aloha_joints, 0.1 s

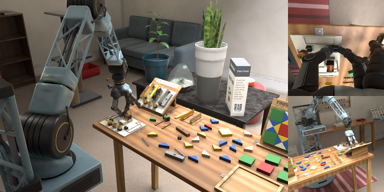R joints -30 43 2 100 -5 35 36, 660 355 36, 5 0 -100, 100 -1 5, 10, tips 0 -19 176, 30 105 171, 0 15 179, -30 106 171. Torso joints 435. Base. Camera -212 -713 754, 64 65 -41, 71 -71 -2
[-0.526, 0.746, 0.027, 1.744, -0.080, 0.607, 0.620, 0.07, 0.000, -0.019, 0.176, 0.030, 0.105, 0.171, 0.000, 0.015, 0.179, -0.030, 0.106, 0.171, 0.435, 0.000, 0.000, 0.000]

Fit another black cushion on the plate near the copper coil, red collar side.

[-0.526, 0.746, 0.027, 1.744, -0.080, 0.608, 0.620, 0.08, 0.000, -0.019, 0.176, 0.030, 0.105, 0.170, 0.000, 0.016, 0.179, -0.030, 0.106, 0.171, 0.435, 0.000, 0.000, 0.000]
